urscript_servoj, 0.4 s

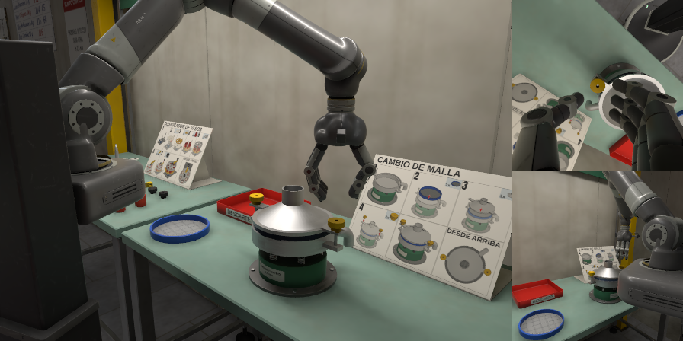R joints 20 42 -53 100 20 69 153, 344 -475 268, 0 0 -100, -18 98 0, 47, tips 0 -36 175, 30 34 178, 0 34 178, -30 34 178. Torso joints 865. Base. Camera -536 -652 542, 89 38 -25, 39 -92 -2
servoj([0.3556, 0.7285, -0.9281, 1.7477, 0.3479, 1.1983, 2.6652])
rq_move(177)
set_thumb([0.000, -0.036, 0.175])
set_index([0.030, 0.034, 0.178])
set_middle([0.000, 0.034, 0.178])
set_ring([-0.030, 0.034, 0.178])
set_torso([0.865])
set_base([0.000, 0.000, 0.0000])

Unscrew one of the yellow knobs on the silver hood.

servoj([0.4015, 0.8114, -0.8496, 1.7776, 0.4710, 1.0705, 2.6527])
rq_move(194)
set_thumb([0.000, -0.028, 0.176])
set_index([0.030, 0.026, 0.178])
set_middle([0.000, 0.026, 0.178])
set_ring([-0.030, 0.026, 0.178])
set_base([0.000, 0.000, 0.0001])
